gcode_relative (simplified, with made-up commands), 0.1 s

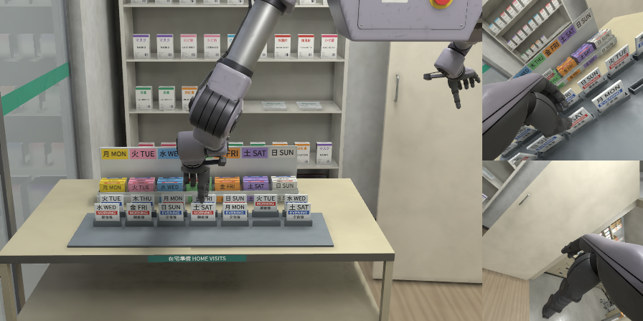R 768 -443 308, 25 -39 -89, 82 -40 41, 96, tips 15 -12 123, 26 105 124, 5 106 125, -16 106 122, -40 102 103. L 336 432 101, 10 -1 -100, -99 5 -10, 19, tips 15 -30 124, 22 -64 125, 5 -64 125, -11 -40 66, -27 -38 59. Base. Camera -1249 340 700, 95 -1 -30, -1 -100 0

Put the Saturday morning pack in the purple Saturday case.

T2 G91 G1 X0.2 Y0.4 Z-1.9 A0.0 B0.0 C0.0 S19.2
T2 M100 (thumb) -0.1 -1.2 0.0
